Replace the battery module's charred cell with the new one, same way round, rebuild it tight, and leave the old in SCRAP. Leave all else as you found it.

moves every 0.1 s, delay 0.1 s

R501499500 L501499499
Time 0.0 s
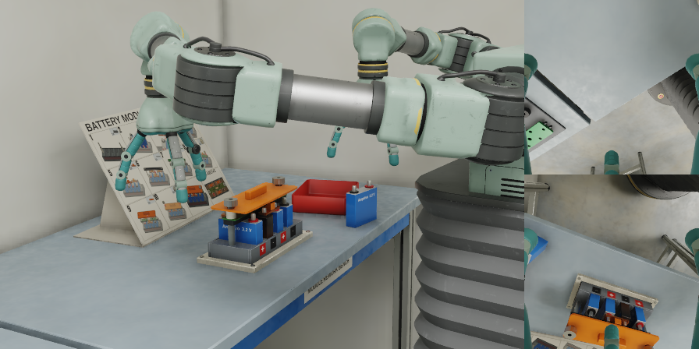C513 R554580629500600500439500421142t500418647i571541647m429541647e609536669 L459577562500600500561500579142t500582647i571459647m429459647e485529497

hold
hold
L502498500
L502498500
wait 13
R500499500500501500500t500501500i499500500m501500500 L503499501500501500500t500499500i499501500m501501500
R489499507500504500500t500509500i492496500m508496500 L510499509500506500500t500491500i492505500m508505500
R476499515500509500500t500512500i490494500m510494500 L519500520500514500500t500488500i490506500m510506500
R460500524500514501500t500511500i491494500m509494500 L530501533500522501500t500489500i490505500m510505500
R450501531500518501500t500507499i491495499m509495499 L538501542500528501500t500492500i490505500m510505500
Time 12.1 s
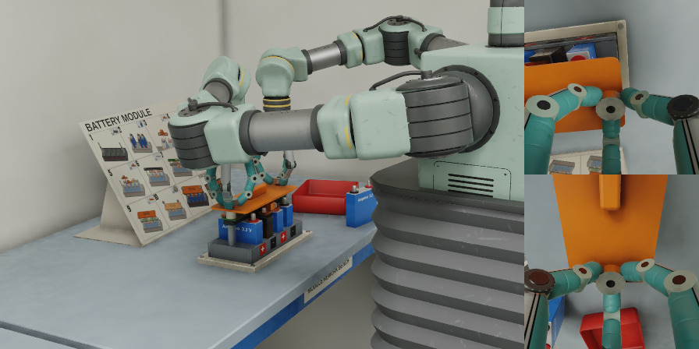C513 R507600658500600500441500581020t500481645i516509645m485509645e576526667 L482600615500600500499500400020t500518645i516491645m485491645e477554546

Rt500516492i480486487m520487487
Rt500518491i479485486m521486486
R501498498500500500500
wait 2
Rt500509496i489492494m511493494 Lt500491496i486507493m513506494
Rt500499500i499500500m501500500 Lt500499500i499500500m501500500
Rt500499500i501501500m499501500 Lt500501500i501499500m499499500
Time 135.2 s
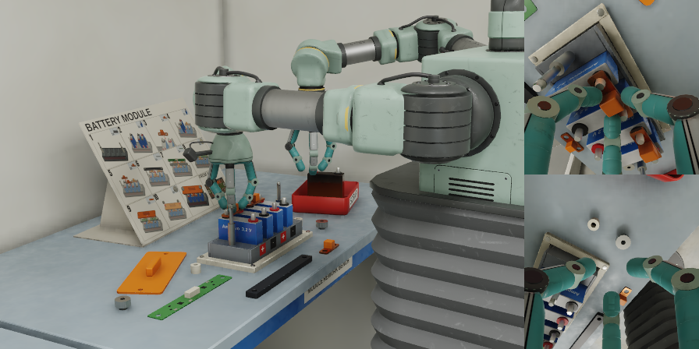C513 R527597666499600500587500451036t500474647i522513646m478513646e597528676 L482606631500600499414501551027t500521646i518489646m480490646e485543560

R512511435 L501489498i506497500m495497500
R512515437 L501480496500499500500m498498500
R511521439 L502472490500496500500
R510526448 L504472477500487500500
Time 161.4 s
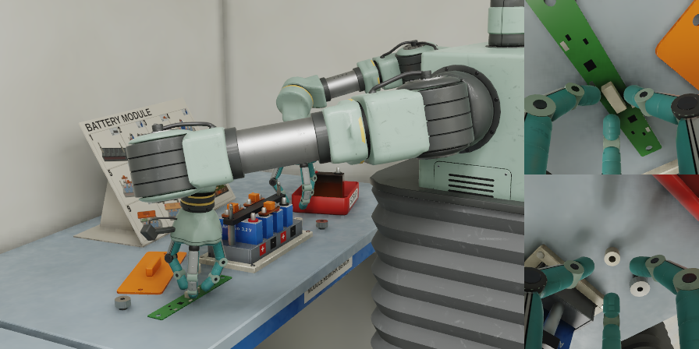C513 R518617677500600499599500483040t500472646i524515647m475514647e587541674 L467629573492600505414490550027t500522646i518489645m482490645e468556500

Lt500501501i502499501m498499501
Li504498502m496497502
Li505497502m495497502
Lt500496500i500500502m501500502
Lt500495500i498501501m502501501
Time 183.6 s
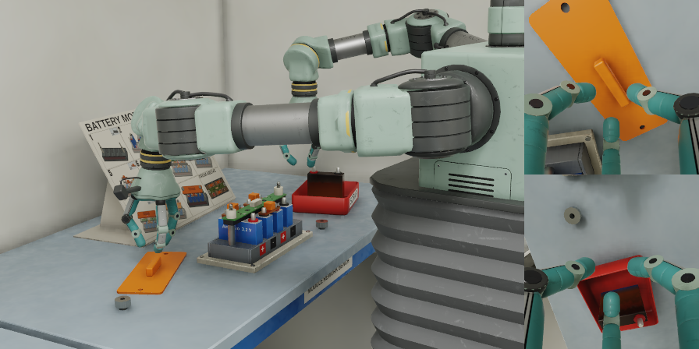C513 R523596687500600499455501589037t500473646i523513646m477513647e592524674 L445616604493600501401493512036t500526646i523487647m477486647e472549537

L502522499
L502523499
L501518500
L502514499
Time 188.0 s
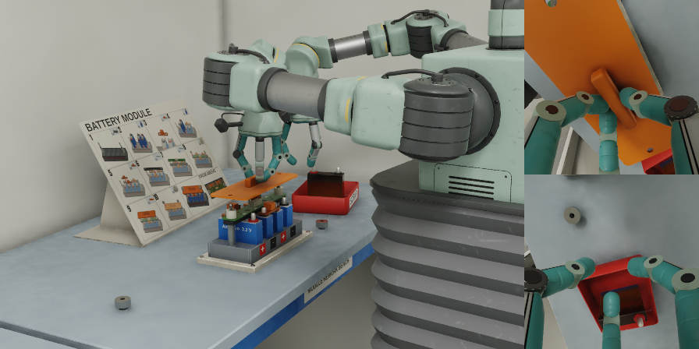C513 R523596687500600499455501589037t500473646i523513646m477513647e592524674 L496594636494600504414492550008t500517646i506492643m494492643e488535564

hold
hold
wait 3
L499498497
hold
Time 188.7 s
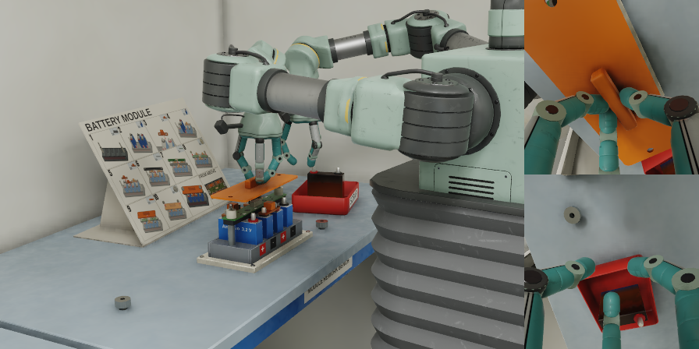C513 R523596687500600499455501589037t500473646i523513646m477513647e592524674 L496594636494600504414492550008t500517646i506492643m494492643e488535564

hold
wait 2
L501499499
L501500499
L501502499
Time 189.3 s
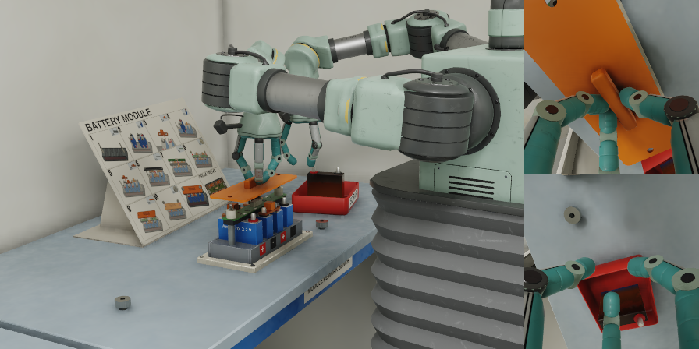C513 R523596687500600499455501589037t500473646i523513646m477513647e592524674 L496594636494600504414492550008t500517646i506492643m494492643e488535564

L501504498
L501505498
L501505498
L500504498
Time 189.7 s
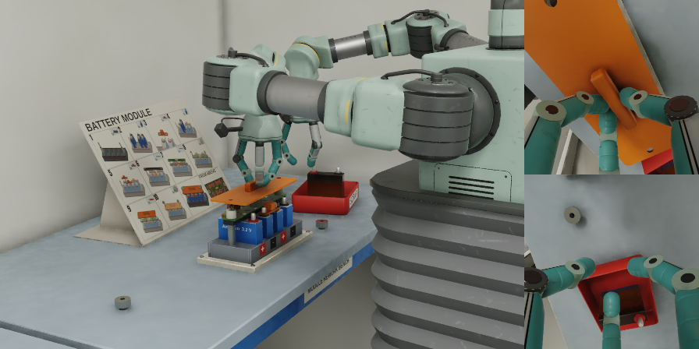C513 R523596687500600499455501589037t500473646i523513646m477513647e592524674 L496596636494600504413492550008t500517646i506492643m494492643e488537564

L501504498
L501505498
L501505498
L500505498
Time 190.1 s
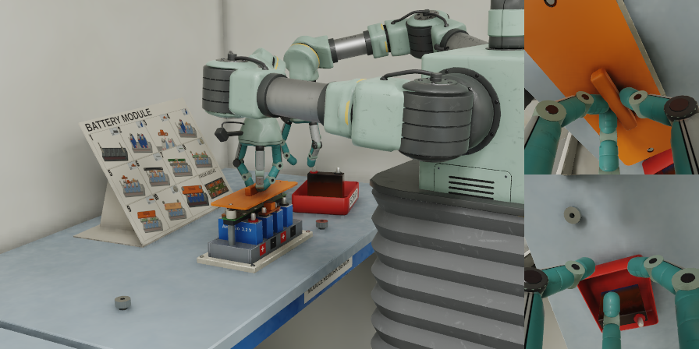C513 R523596687500600499455501589037t500473646i523513646m477513647e592524674 L496599636494600504413492550008t500517646i506492643m494492643e488538564

L500504498
hold
hold
hold
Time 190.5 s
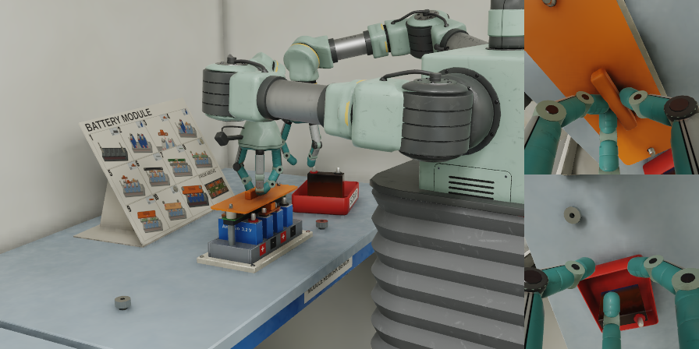C513 R523596687500600499455501589037t500473646i523513646m477513647e592524674 L496600636493600504413492550008t500517646i506492643m494492643e488539564

R502500495500509500500 Lt500486493i492509493m509509493
R504501491500518500500 Lt500496497i501503499m499503499
R507503486500529500500 Lt500506500i513496503m487496503
R509504483500535500500 Lt500510501i516494504m483494504
R509506481500540500500 Lt500509501i517494504m482494503
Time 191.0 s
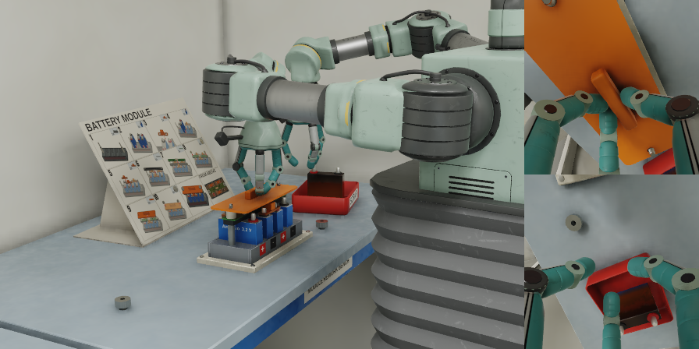C513 R524597684499600499478501598037t500473646i523513646m477513647e595525675 L496600636494600504413492550018t500521646i512491644m488491644e488539564

R509507481500542500500 L501498498i509496501m491496501
R508508481500543500500 L501492498t500501500i503499500m497499500
R509509482500543500500 L499485497500499500500
R508511483500543500500 L494478490m501500500
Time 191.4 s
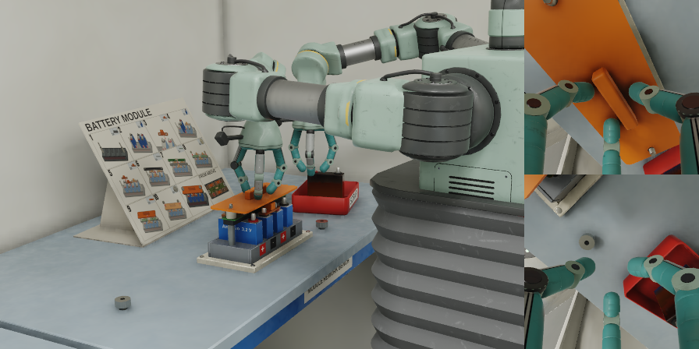C513 R528600677499600500536501593037t500473646i523513646m477513647e598527677 L496598636493600504413492549039t500527647i524486646m476486647e488538564

R508512484500543500500 L486477481500497500500
R507514485500543499500 L475481466500491499500
R506514486500543500500 L465487454499483499500
R505516487500543500500 L459495445499478498500
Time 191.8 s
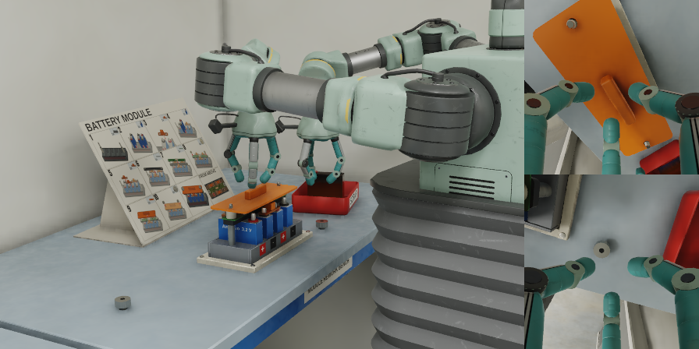C513 R530606672500600500578500562037t500473646i523513646m477513647e599531678 L488591626494600503409493540038t500527647i524486646m477486646e481533554

R504517490500541500500 L458499443499477498500e473508450
R504518492499534500500 L458503443499476498500
R502518495500525500500 L458506444499476498500
R502519497500514500500 L458510445499476498500
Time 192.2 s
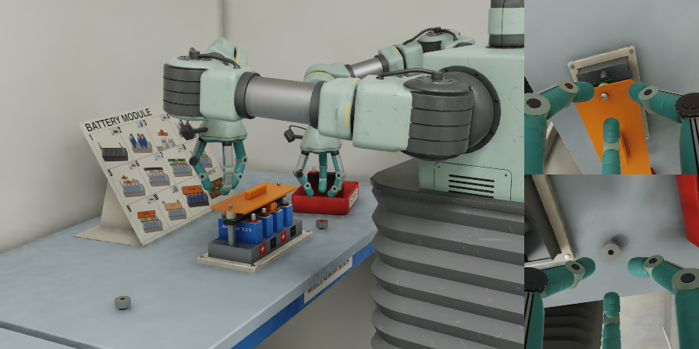C513 R531611670499600499597501526037t500473646i523513646m477513647e600536679 L474591609495600501401495516038t500527647i524486646m477486646e472536535

R501517498 L459511445500476498500
R501510498 L459512445500476498500
L459514445500476499500
L459517445500477499500
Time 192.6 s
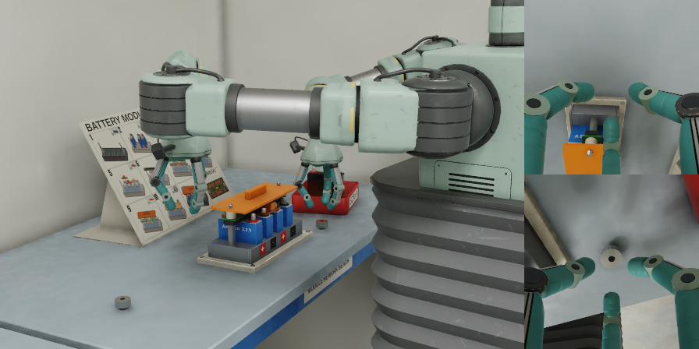C513 R531617669500600499598500517037t500473646i523513646m477513647e599539679 L459596589498600500401498486038t500527647i524486646m477486646e467540517

L460520446500477499500
L461524448500477498500
R501499500 L464528451500479498500
L470531459500486499500
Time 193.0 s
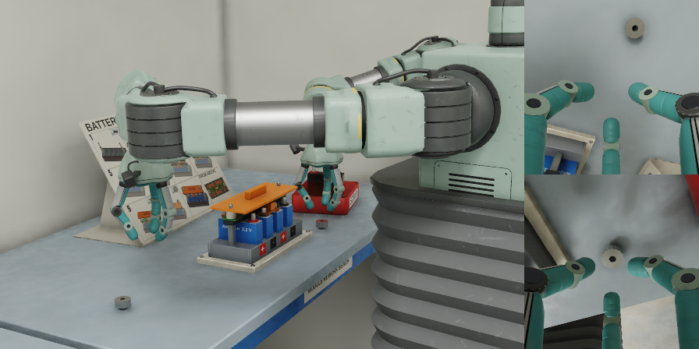C513 R531617669500600500598500518037t500473646i523513646m477513647e599539679 L442606568501600500411500455038t500527647i524486646m477486646e467545502

L478531470500493500500
L488528483
L496522493
L501512498
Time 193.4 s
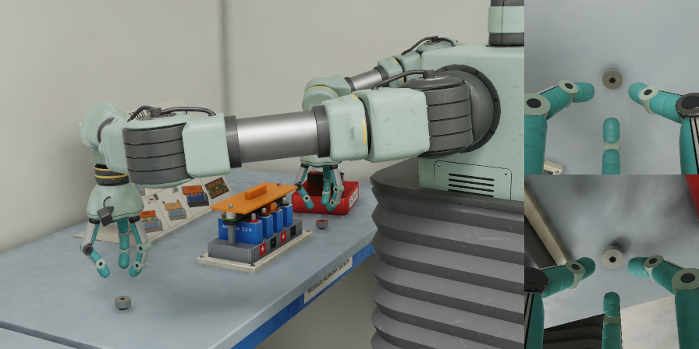C513 R531617669500600500598500518037t500473646i523513646m477513647e599539679 L436616560501600500414501449038t500527647i524486646m477486646e467551497

L502504500
hold
hold
hold
hold
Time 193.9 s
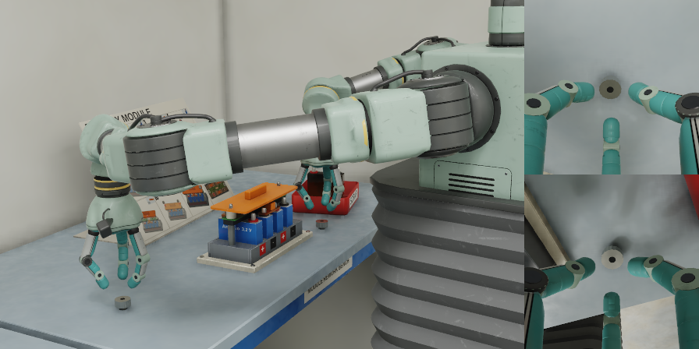C513 R531617669500600500598500518037t500473646i523513646m477513647e599539679 L436618560501600500414500449038t500527647i524486646m477486646e467552497

L502498501
hold
L502498501
hold
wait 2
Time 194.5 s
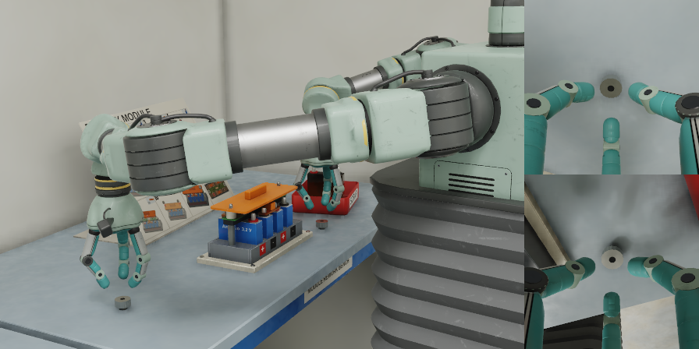C513 R531617669500600500598500518037t500473646i523513646m477513647e599539679 L436618560501600500414500449038t500527647i524486646m477486646e467552497

R501509500 L502508500
R501519501 L502518501
R501525501 L502524501
R500523501 L501522501
R501518500 L501517500
